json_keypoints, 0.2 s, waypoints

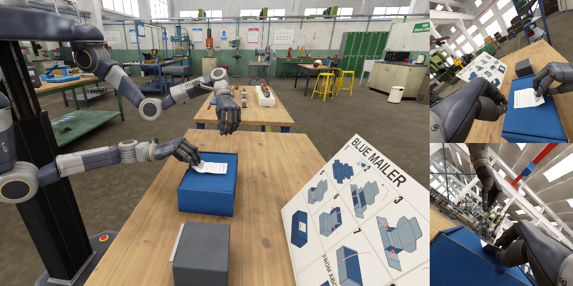R 540 7 911, 83 -1 -56, 56 0 83, 0, tips 16 38 123, 25 47 125, 4 51 124, -13 47 121, -27 49 109. L 616 93 986, 0 -35 -94, -42 85 -31, 0, tips 15 -42 124, 21 -52 126, 4 -49 125, -13 -51 121, -27 -53 109. Base. Camera 694 -619 1262, -14 90 -41, 99 15 0
{"right": {"points": [440.3, 7.5, 977.9, 534.3, 6.8, 902.7, 545.4, 6.8, 919.3], "thumb": [16.0, 38.4, 123.1], "index": [24.8, 47.4, 124.6], "middle": [3.5, 51.0, 123.9], "ring": [-12.6, 47.3, 121.4], "little": [-27.3, 49.0, 109.4]}, "left": {"points": [616.0, 134.4, 1099.1, 611.7, 101.5, 983.4, 620.1, 84.5, 989.6], "thumb": [14.8, -42.3, 123.6], "index": [21.1, -52.2, 125.7], "middle": [3.6, -49.4, 125.0], "ring": [-12.8, -51.2, 121.5], "little": [-27.3, -53.0, 109.2]}, "base": [0.0, 0.0, 0.000]}

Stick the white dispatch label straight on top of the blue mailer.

{"right": {"points": [442.1, 9.3, 978.1, 536.2, 6.7, 903.0, 547.3, 6.3, 919.7], "thumb": [17.5, 54.7, 117.0], "index": [20.0, 36.7, 119.7], "middle": [3.9, 47.1, 122.0], "ring": [-12.2, 45.4, 120.5]}, "left": {"points": [616.2, 134.5, 1099.0, 611.9, 101.6, 983.2, 620.3, 84.6, 989.5], "thumb": [14.8, -44.4, 123.1], "index": [20.5, -49.3, 124.7], "middle": [3.6, -49.1, 124.8], "ring": [-12.8, -51.1, 121.5], "little": [-27.4, -52.9, 109.3]}, "base": [-0.1, -0.2, 0.000]}
